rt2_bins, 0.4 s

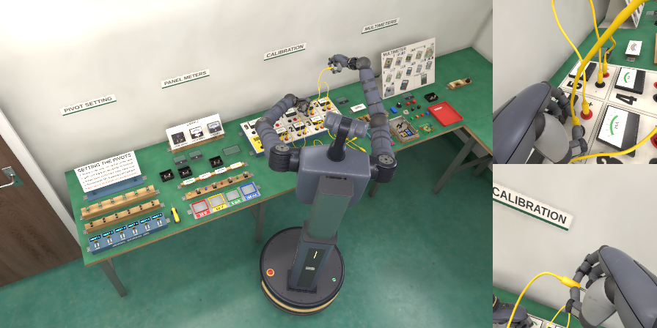R 743 -8 390, 12 43 -89, 85 43 32, 0, tips 17 36 106, 19 55 107, 6 45 63, -10 43 56, -22 41 51. L 716 66 67, -9 -44 -90, -96 27 -3, 7, tips 19 -30 106, 18 -62 108, 7 -44 67, -10 -41 59, -22 -40 54. Base. Camera -1039 290 1851, 59 5 -80, 11 -99 2

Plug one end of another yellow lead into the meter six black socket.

0 128 127 128 128 128 128 255 128 128 128 128 128 128 128 128 128 128 128 128 128 128 128 128 130 140 166 122 129 237 127 128 128 128 128 128 128 127 131 128 129 132 128 129 131 128 128 128
